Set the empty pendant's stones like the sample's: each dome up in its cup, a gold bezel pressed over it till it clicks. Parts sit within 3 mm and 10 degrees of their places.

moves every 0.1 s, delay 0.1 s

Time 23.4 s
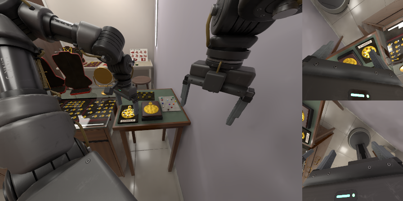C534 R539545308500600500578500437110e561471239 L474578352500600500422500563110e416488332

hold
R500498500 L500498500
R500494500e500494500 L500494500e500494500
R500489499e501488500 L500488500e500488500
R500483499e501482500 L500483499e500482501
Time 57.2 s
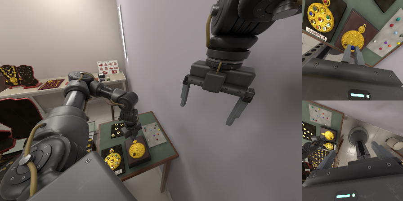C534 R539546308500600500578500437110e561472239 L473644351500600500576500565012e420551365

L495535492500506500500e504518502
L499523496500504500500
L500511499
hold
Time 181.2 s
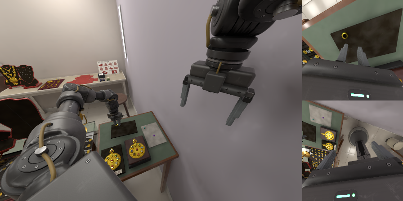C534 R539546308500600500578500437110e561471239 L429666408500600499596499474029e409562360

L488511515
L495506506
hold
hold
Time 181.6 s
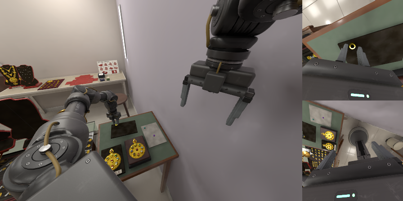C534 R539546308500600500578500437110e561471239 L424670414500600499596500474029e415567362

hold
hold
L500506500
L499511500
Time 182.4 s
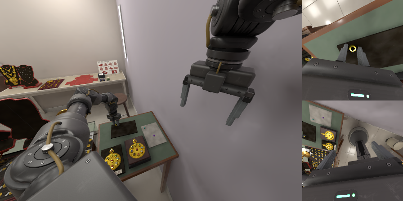C534 R539546308500600500578500437110e561471239 L424674414500600500597500474029e417569362

hold
L500500500500500500471
hold
hold
hold
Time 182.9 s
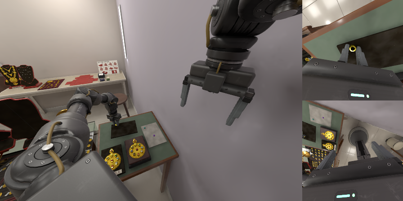C534 R539546308500600500578500437110e561471239 L424674414500600500597500474021e417569363

L501495500
L501488500
L505482494
L512480485
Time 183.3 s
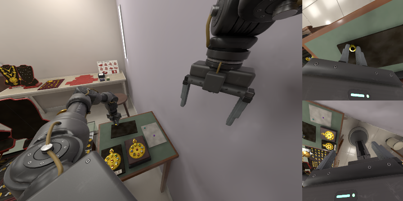C534 R539546308500600500578500437110e561471239 L424672414500600500596500474020e416568362

L521480475e479483491
L528481467e479484489
L533483462e482488490
L534485460e486493492
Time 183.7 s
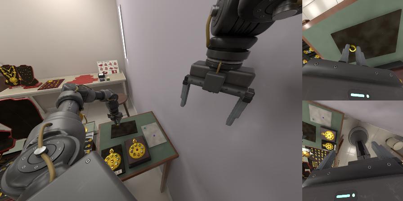C534 R539546308500600500578500437110e561472239 L432664405500600500597500474020e408561359

L535486460e491494494
L534488459e497495499
L534490460
L535491459
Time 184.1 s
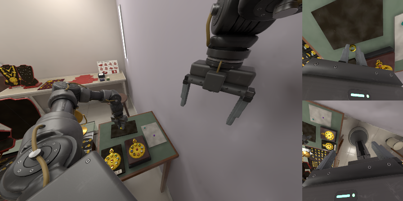C534 R539545308500600500578500437110e561471239 L446658388500600500597500474020e404558356

L535492459
L536494459
L536496459
L535498459
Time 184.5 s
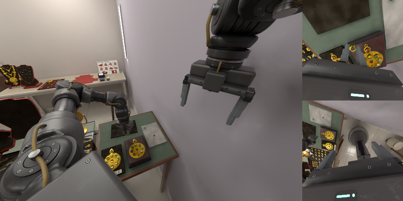C534 R539545308500600500578500437110e561471239 L460655371500600500597500474020e408558359

L534501461e533500516
L531504463
L525507471
L517509479
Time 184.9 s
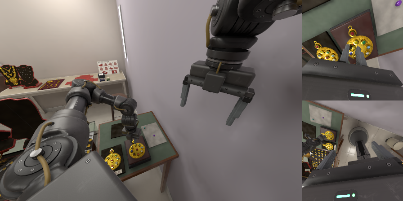C534 R539546308500600500578500437110e561472239 L474655355500600500596500474020e421559365

L510507488
hold
hold
hold
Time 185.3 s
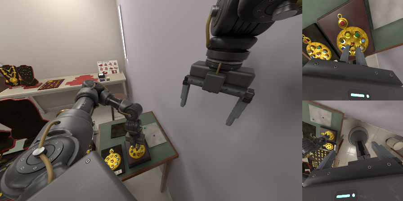C534 R539546308500600500578500437110e561472239 L479658349500600500597500474020e428562367

hold
L501507500
L500514500
L500514500
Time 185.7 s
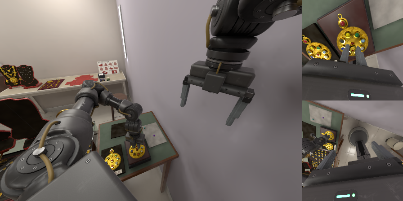C534 R539546308500600500578500437110e561472239 L479659349500600500597500474020e428562367

L500510500
L500506500
L500503500501500500510
L500502500501500500505
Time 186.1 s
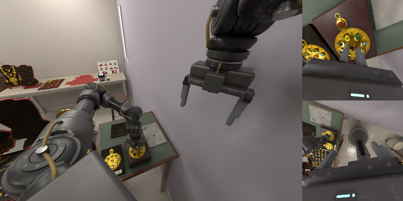C534 R539546308500600500578500437110e561471239 L479664349500600500596500474020e429565367

L500502500500500500500
L500501500
hold
hold
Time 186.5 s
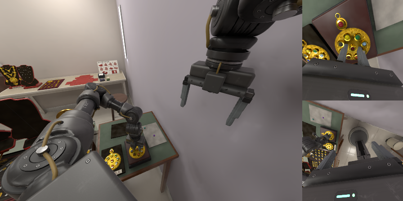C534 R539546308500600500578500437110e561472239 L479664349500600500596500474029e429565367

hold
hold
L500498500
L500493500
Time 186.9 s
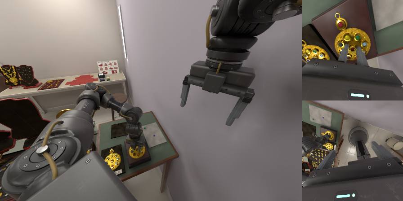C534 R539546308500600500578500437110e561471239 L479664349500600500596500474025e429565367

L500489499
L500491499
L501496500500500500488
L500501500
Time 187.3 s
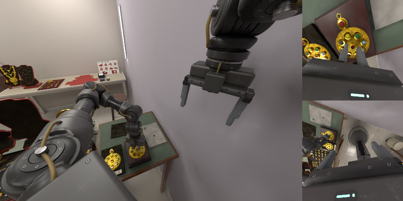C534 R539546308500600500578500437110e561472239 L479661349500600500597500474025e428564367

L500503500
L500504500
L500505500
L500507500
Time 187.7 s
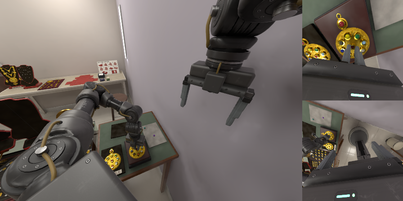C534 R539546308500600500578500437110e561471239 L479662349500600500597500474013e428564367

L500509499
L500512500
L500515500
L500515499
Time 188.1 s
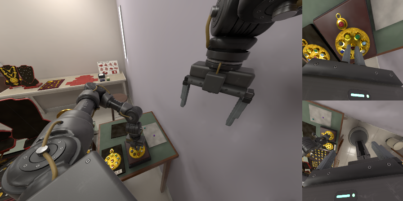C534 R539546308500600500578500437110e561472240 L479663350500600501597500474013e429565368

hold
hold
L500506499
L500496500499500500540
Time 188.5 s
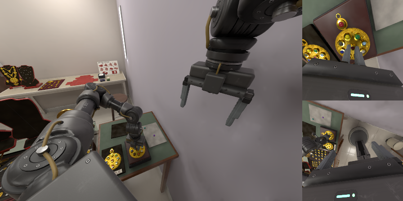C534 R539546308500600500578500437110e561472240 L479663350500600501596500474013e429565368

L501483501499500500540e498487501
L501469502499500500540e496477501
L501461503500500500540
L502461505500500500540
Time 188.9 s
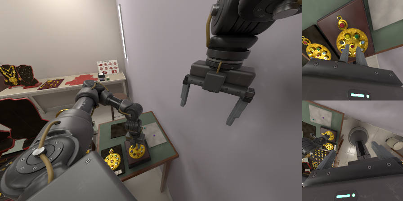C534 R539546307500600500578500437110e561471238 L479656349500600500596500474028e428560367

L502469506500500500540
L501480504500500500540e498484499
L500490502500500500528
hold
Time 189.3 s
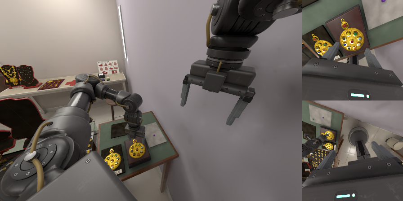C534 R539545308500600500578500437110e561471239 L479643352500600500597500474086e426552367

hold
hold
hold
hold
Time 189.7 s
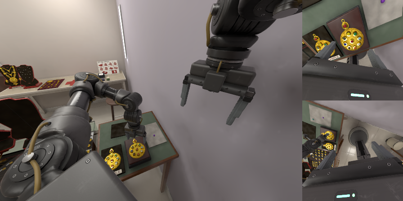C534 R539545308500600500578500437110e561471239 L479642352500600500596500474100e426551367

hold
hold
hold
hold
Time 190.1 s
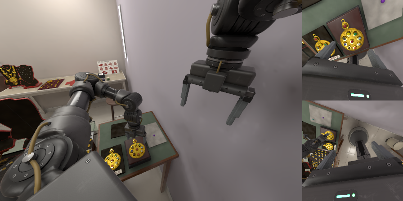C534 R539545308500600500578500437110e561471239 L479642352500600500596500474100e426551367

hold
hold
hold
hold
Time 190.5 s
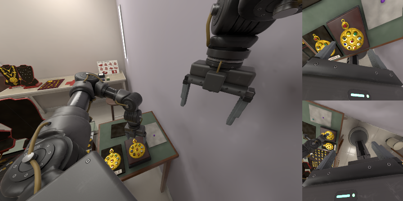C534 R539545308500600500578500437110e561471239 L479642352500600500596500474100e426551367

hold
hold
hold
hold
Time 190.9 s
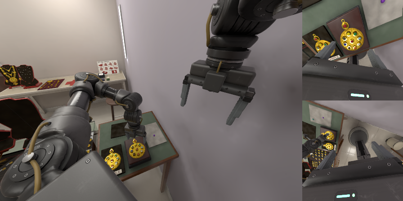C534 R539545308500600500578500437110e561471239 L479642352500600500596500474100e426551367

done
